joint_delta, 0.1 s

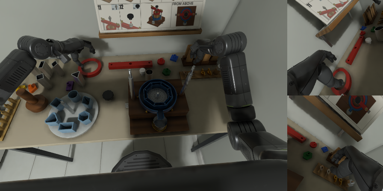R joints 28 24 -5 103 23 -83 10, 548 -289 148, 11 3 -99, 99 1 12, 16, tips 15 31 124, 23 62 126, 6 62 125, -10 40 66, -21 39 60. L joints 49 47 -46 88 70 -47 -10, 589 229 151, 21 -15 -97, -79 56 -26, 70, tips 15 -4 124, 23 -89 125, 6 -89 125, -10 -41 65, -22 -39 59. Torso joints 308. Base. Head -4 57. Camera 75 -5 623, 51 -4 -86, -8 -100 0

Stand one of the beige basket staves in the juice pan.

R561507493379521531456501t500499500i500500500m500500500r500500500l500500500 L500500500500500500500499t500499500i500500500m500500500r500500499l500500500 B500500500
